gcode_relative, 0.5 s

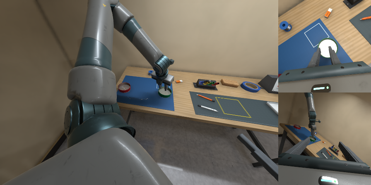R 477 -41 244, 36 93 -7, 87 -31 38, 128. L 534 401 61, 42 14 -90, 31 -95 -1, 35. Camera 100 69 513, 40 60 -70, 83 -55 0

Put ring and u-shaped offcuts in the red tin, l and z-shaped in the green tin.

T2 G91 G1 X5.9 Y-2.5 Z-30.2 A0.2 B-0.2 C-0.1 S35.1
